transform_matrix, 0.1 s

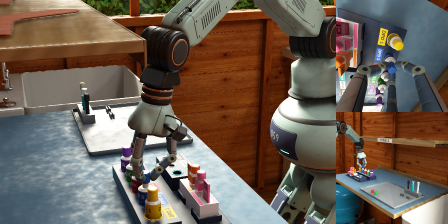R 577 341 102, 17 0 -99, 96 -23 16, 14, tips 0 -15 146, 13 8 147, -13 7 146. Base. Camera 778 1164 512, -27 -91 -32, -96 29 -1
matrix: 0.225 0.960 0.165 0.577 0.974 -0.229 0.003 0.341 0.041 0.160 -0.986 0.102; gripper: 0.014; thumb: 0.000 -0.015 0.146; index: 0.013 0.008 0.147; middle: -0.013 0.007 0.146
base: 0.000 0.000 0.000

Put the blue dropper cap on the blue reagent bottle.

matrix: 0.225 0.960 0.166 0.577 0.974 -0.229 0.003 0.341 0.041 0.161 -0.986 0.093; gripper: 0.000; thumb: 0.000 -0.002 0.141; index: -0.003 -0.003 0.137; middle: 0.003 -0.001 0.137
